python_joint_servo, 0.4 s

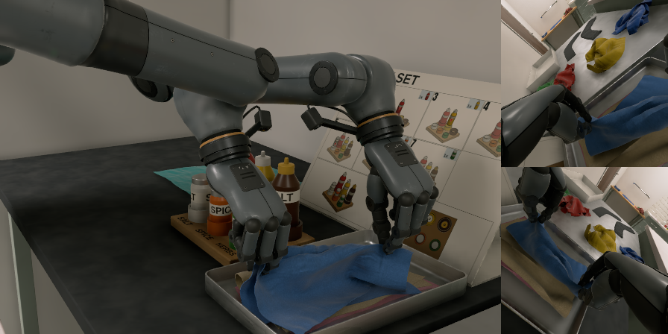R joints 75 25 -85 76 -128 81 -71, 554 17 65, -9 8 -99, 80 -58 -12, 0, tips 16 42 122, 24 54 123, 6 45 63, -14 43 56. L joints 45 15 -23 60 41 -66 -19, 709 117 77, -6 7 -100, -75 65 9, 0, tips 16 -39 122, 24 -54 123, 6 -45 63, -14 -43 56. Torso joints 709. Base. Camera 749 -626 390, -29 91 -28, 95 31 1
right.servo_j([1.318, 0.439, -1.491, 1.320, -2.228, 1.411, -1.236])
right.gripper.move(0.000)
right.move_thumb(0.016, 0.042, 0.122)
right.move_index(0.024, 0.054, 0.123)
right.move_middle(0.006, 0.045, 0.063)
right.move_ring(-0.014, 0.043, 0.056)
left.servo_j([0.792, 0.270, -0.406, 1.052, 0.708, -1.147, -0.323])
left.gripper.move(0.000)
left.move_thumb(0.016, -0.039, 0.122)
left.move_index(0.024, -0.054, 0.123)
left.move_middle(0.006, -0.045, 0.063)
left.move_ring(-0.014, -0.043, 0.056)
torso.move(0.709)
base.move(0.000, 0.000, 0.000)

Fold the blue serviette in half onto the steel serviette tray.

right.servo_j([1.318, 0.437, -1.491, 1.319, -2.228, 1.412, -1.236])
right.move_thumb(0.019, 0.056, 0.116)
right.move_index(0.023, 0.040, 0.117)
right.move_ring(-0.013, 0.043, 0.056)
left.servo_j([0.815, 0.350, -0.536, 1.071, 0.816, -1.099, -0.262])
left.move_thumb(0.017, -0.045, 0.120)
left.move_index(0.023, -0.049, 0.121)
left.move_middle(0.006, -0.044, 0.064)
left.move_ring(-0.013, -0.042, 0.057)
